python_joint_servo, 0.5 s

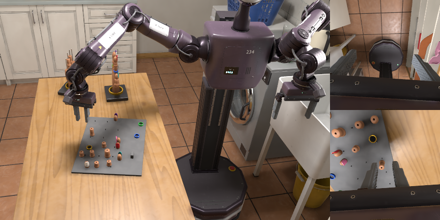R joints -3 122 -28 74 -68 38 91, 322 -682 1013, 0 0 -100, -28 -96 0, 29. L joints 143 0 -134 68 -77 64 144, 538 61 1184, 0 0 -100, 0 -100 0, 110. Torso joints 705. Base. Camera 1377 -495 1829, -80 11 -59, 9 99 6
right.servo_j([-0.056, 2.122, -0.487, 1.297, -1.187, 0.672, 1.589])
right.gripper.move(0.029)
left.servo_j([2.496, -0.007, -2.344, 1.188, -1.348, 1.116, 2.505])
left.gripper.move(0.110)
torso.move(0.705)
base.move(0.000, 0.000, 0.000)

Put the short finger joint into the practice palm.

right.servo_j([-0.505, 2.093, -0.095, 1.222, -1.079, 0.641, 1.785])
left.servo_j([2.498, -0.005, -2.341, 1.192, -1.349, 1.115, 2.507])
